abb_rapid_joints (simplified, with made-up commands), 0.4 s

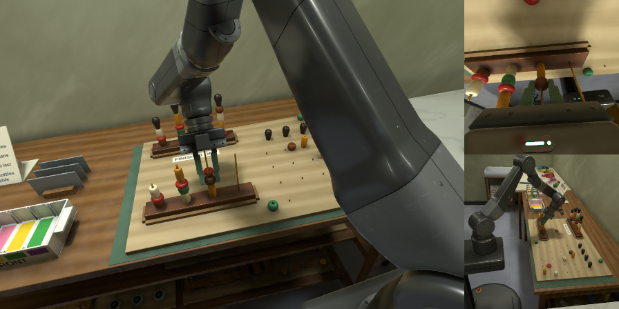R joints -27 51 73 15 82 26, 484 210 105, -49 4 -87, -9 -100 0, 27. Torso joints 473. Base. Camera 16 243 533, 77 -16 -61, -27 -96 -9
MoveAbsJ [-26.8,51.4,72.8,15.4,81.9,26.0], v10, fine, tool0;
g_MoveTo 26.6;
Set_torso [472.5];
Set_base [0.0,0.0,0.0];

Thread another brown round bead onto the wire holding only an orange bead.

MoveAbsJ [-26.8,51.6,72.5,15.4,82.0,26.0], v10, fine, tool0;
g_MoveTo 38.6;
Set_base [-0.1,-0.1,0.0];
